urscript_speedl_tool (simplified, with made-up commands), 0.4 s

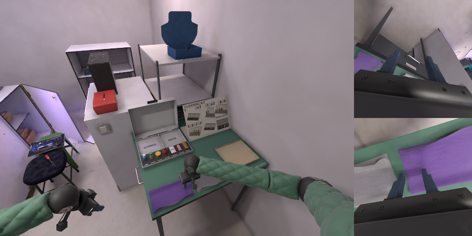R 70 831 430, -4 100 -3, -93 -5 -37, 40. L -373 713 280, 7 95 30, -84 -11 53, 60. Base. Head -10 37. Camera 854, 0 61 80, 100 0 0

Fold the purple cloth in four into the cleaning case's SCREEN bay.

right: speedl(in_tool([0.002, -0.003, 0.002, 0.00, 0.00, 0.00]), a=5)
right: rq_move(162)
left: speedl(in_tool([-0.002, -0.005, 0.000, 0.00, 0.00, 0.00]), a=5)
left: rq_move(115)
set_base([0.000, 0.000, 0.000])
set_head([0.00, 0.00])
